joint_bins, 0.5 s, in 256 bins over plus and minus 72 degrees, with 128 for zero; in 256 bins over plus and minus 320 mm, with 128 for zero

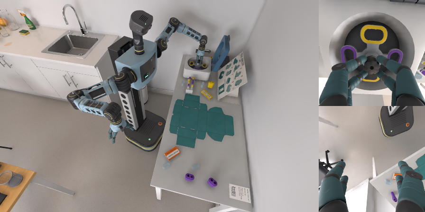R joints 99 128 -80 133 -83 106 115, 218 -471 272, 0 0 -100, 34 94 0, 112, tips 19 -66 131, 19 66 131, -19 66 131, -19 -66 131. L joints 41 106 -65 91 -77 68 -85, 311 605 138, 0 0 -100, 34 -94 0, 20, tips 19 17 129, 19 -18 130, -19 -17 130, -19 17 130. Torso joints 715. Base. Camera 637 -733 1094, -31 53 -79, 86 50 -1

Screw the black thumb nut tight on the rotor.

128 128 128 128 128 128 128 255 128 128 128 128 128 128 128 128 128 128 128 128 126 128 130 127 129 128 231 59 128 129 129 128 127 128 128 127 128 128 129 128 128 128 128 128
